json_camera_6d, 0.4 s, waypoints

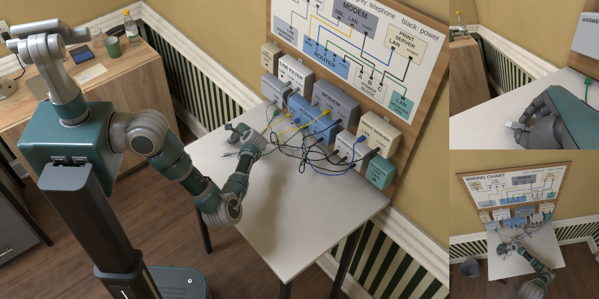R 28 -40 1643, -47 40 79, 27 -78 56, 1, tips 16 37 123, 16 60 124, 7 45 63, -10 42 57, -22 41 51. Base. Camera 1248, -8 -64 -76
{"arm": {"position": [0.028, -0.040, 1.643], "rotation": [-0.837, -0.479, -0.264, 0.272, -0.783, 0.559], "gripper": 0.001, "thumb": [0.016, 0.037, 0.123], "index": [0.016, 0.060, 0.124], "middle": [0.007, 0.045, 0.063], "ring": [-0.010, 0.042, 0.057], "little": [-0.022, 0.041, 0.051]}, "base": [0.000, 0.000, 0.000]}

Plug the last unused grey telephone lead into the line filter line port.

{"arm": {"position": [0.024, -0.076, 1.600], "rotation": [-0.837, -0.480, -0.264, 0.273, -0.784, 0.558], "gripper": 0.000, "thumb": [0.016, 0.042, 0.121], "index": [0.016, 0.054, 0.123], "middle": [0.007, 0.045, 0.063], "ring": [-0.010, 0.042, 0.056], "little": [-0.022, 0.042, 0.051]}, "base": [0.000, 0.000, 0.000]}
